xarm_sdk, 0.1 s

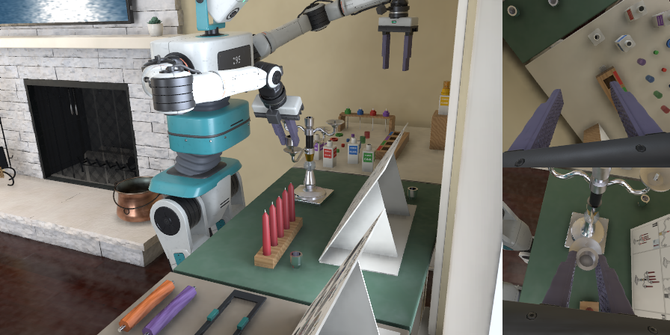R 329 -35 1018, 0 57 -82, 100 0 0, 28. L 520 480 1159, 0 0 -100, -92 39 0, 70. Base. Camera 857 -1291 1426, -44 83 -34, 89 45 -5
right.set_servo_cartesian([329.0, -35.5, 1018.1, -179.8, -34.6, 90.0])
right.set_gripper_position(188)
left.set_servo_cartesian([520.1, 479.6, 1159.5, 179.8, -0.2, -112.9])
left.set_gripper_position(462)
base.move(0.0, 0.0, 0.0)

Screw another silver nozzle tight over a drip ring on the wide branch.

right.set_servo_cartesian([329.0, -30.5, 1017.2, -179.9, -34.7, 90.1])
right.set_gripper_position(120)
left.set_servo_cartesian([520.3, 479.4, 1159.1, 179.8, -0.2, -112.9])
base.move(-0.1, 0.0, 0.0)
